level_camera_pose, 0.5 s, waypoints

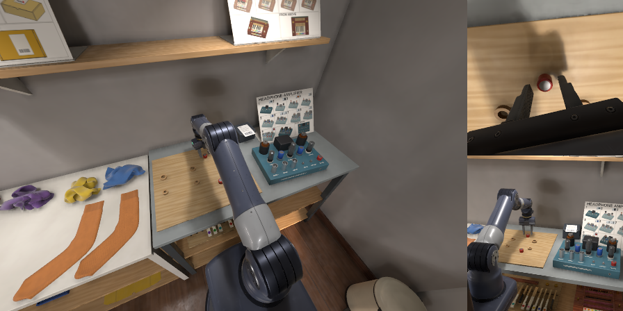R -172 677 674, 0 100 0, 83 0 56, 44. Base. Camera 1567, 0 72 70, 100 0 0
R457669418500600500583500556044 B500500500

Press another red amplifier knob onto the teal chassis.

R457673418499600500583501556044
